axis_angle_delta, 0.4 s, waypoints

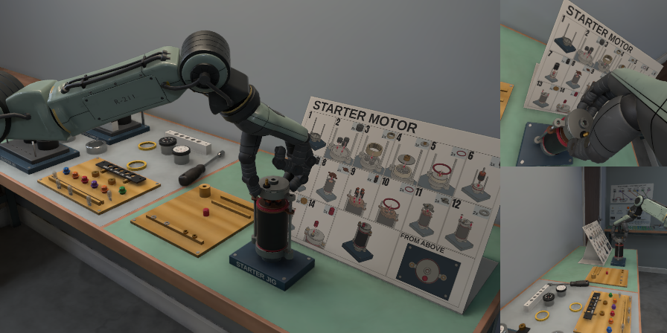R 712 111 174, 0 1 -100, 85 53 0, 48, tips 20 22 149, 31 89 150, 8 89 150, -14 51 68. Base. Camera 764 -689 580, -10 90 -42, 99 11 -1

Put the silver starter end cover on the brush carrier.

position: 0.0 0.0 -0.2; rotation: -0.58 -0.63 -0.52 0.2; gripper: 3.4; thumb: 0.1 1.9 -0.4; index: -0.1 -1.0 -0.2; middle: 0.1 -0.9 -0.3; ring: 0.0 0.1 -0.1
base: 0.0 0.0 0.0
